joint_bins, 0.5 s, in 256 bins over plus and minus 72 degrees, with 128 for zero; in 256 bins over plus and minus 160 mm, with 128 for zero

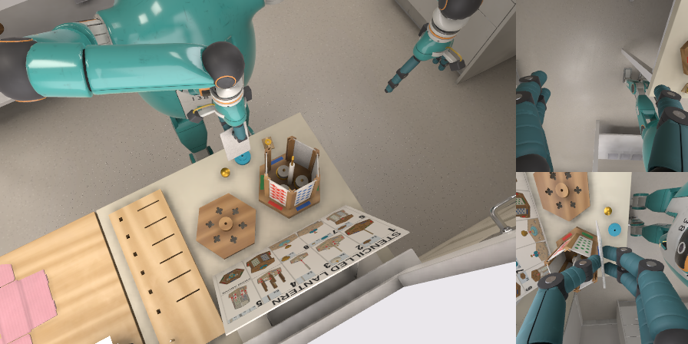R joints 142 50 -100 104 -46 79 73, 356 -32 1152, -3 0 -100, -100 1 3, 0, tips 0 -8 145, 12 7 147, -12 8 146. L joints 92 96 -65 97 -73 101 -65, 416 433 1107, 0 0 -100, 0 -100 0, 126, tips 0 75 145, 12 -74 147, -12 -74 147. Torso joints 476. Base. Camera 733 -149 1885, -33 15 -93, 47 88 -3

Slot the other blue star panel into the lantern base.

130 97 130 91 137 136 125 0 128 128 128 128 128 128 128 128 128 129 129 129 128 128 129 128 255 128 128 128 128 128 128 128 128 128 126 128 128 128
